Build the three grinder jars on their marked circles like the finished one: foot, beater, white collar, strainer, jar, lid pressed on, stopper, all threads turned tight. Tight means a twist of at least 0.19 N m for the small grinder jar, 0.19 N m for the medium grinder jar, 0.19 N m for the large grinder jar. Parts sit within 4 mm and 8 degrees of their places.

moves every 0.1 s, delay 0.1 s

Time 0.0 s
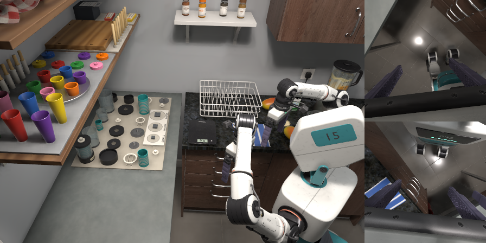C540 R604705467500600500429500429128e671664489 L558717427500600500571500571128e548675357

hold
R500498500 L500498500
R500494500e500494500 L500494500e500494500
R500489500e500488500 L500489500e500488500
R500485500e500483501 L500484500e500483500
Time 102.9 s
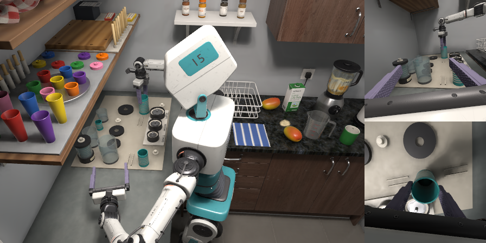C540 R436752604499600500536500593068e509680584 L421731444480500598598500520128e471688328

R501487500
R502473499
R507462496
R515460491
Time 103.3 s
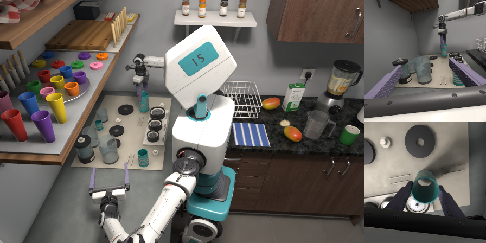C540 R437744604499600500536500593068e509678585 L421731444480500598598500520128e471688328

R526468484e530487508
R535481479
R539493477
R537501478
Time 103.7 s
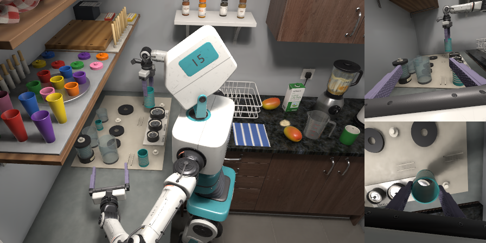C540 R449732597499600501536500593068e522673588 L421731444480500598598500520128e471688328

R527509484
R516513490
R507512495
R502508498
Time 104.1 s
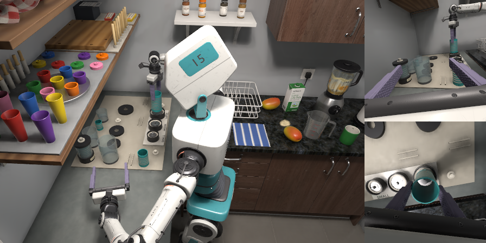C540 R460736591499600501536500593068e535677590 L421731444480500598598500520128e471688328

R501504500
hold
R500500500
hold
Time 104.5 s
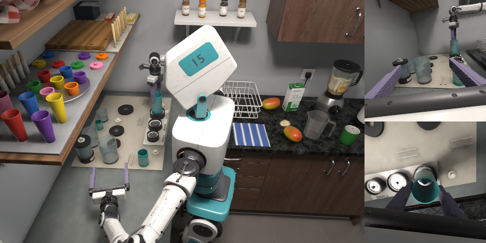C540 R460737591499600500536500593068e535677591 L421731444480500598598500520128e471688328

R500501500
R500504499
R500507499
R500510500
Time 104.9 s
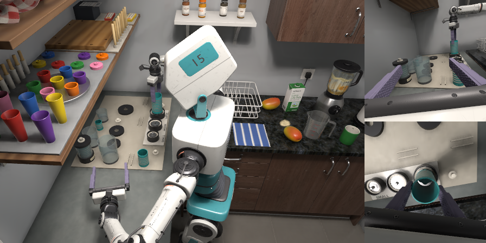C540 R460739590499600500536500593068e535678591 L421731444480500598598500520128e471688328

R500511500
R501509500
R500506500
hold
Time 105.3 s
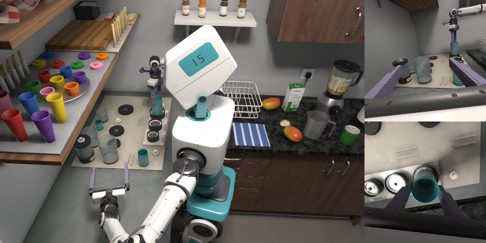C540 R460743590499600500536500593068e536679591 L421731444480500598598500520128e471688328

R499502500
hold
hold
R500501500500500501509
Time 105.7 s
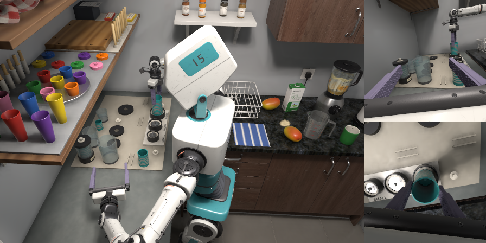C540 R460743590499600500536500593068e536679591 L421731444480500598598500520128e471688328

hold
hold
hold
R499500500
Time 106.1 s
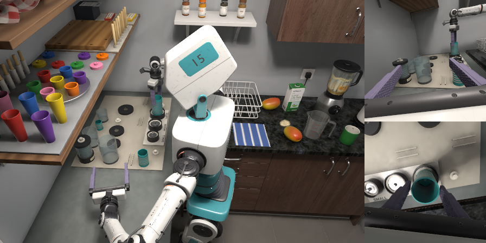C540 R460743590499600500536500593077e536679591 L421731444480500598598500520128e471688328

hold
hold
hold
R500486500
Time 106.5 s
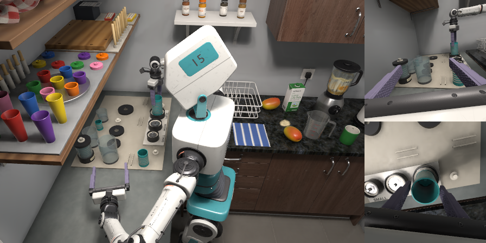C540 R460743590499600500536500593077e536679591 L421731444480500598598500520128e471688328

R499473500
R492467498501501502500
R483468494502502503480e489488498
R469478490502504505500e481487497
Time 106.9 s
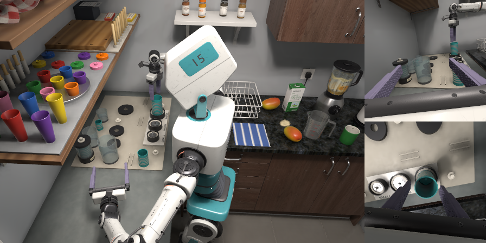C540 R458731590496600501537500593077e535677590 L421731444480500598598500520128e471688328

R457490486503506507500e472488495
R452501484504507508500
R451507484504506508500
R451511484504506508500
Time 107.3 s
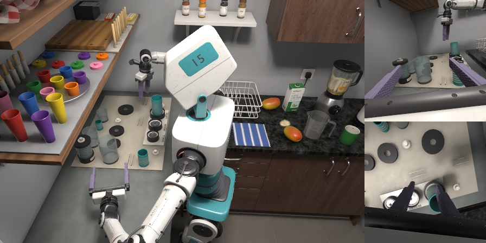C540 R439728583487599507545500589057e524672588 L421731444480500598598500520128e471688328

R452514485505506508500
R453516485505506508500
R454517485505506508500
R454518486505506508500
